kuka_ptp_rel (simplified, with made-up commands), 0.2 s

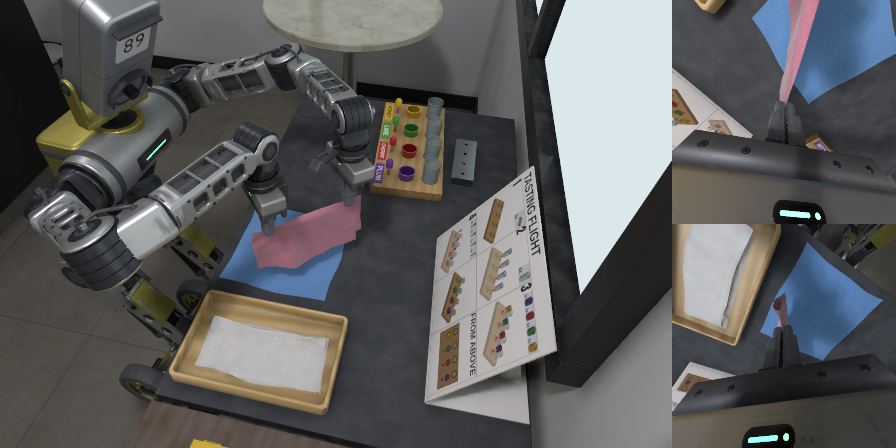R joints 118 29 -96 100 -65 94 -157, 405 -87 967, 0 0 -100, -73 69 0, 2. L joints 111 8 -97 56 110 -98 94, 532 44 967, 0 0 -100, -72 69 0, 2. Torso joints 271. Base. Camera 723 -656 1665, -20 65 -73, 95 31 1

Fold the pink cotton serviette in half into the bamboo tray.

R: PTP_REL {A1 -0.02, A2 -0.02, A3 -0.01, A4 -0.05, A5 -0.02, A6 0.00, A7 -0.03}
R: GRIP(0.0)
L: GRIP(0.0)
SET_base({forward 0.0, left 0.0, turn_left -7.22})
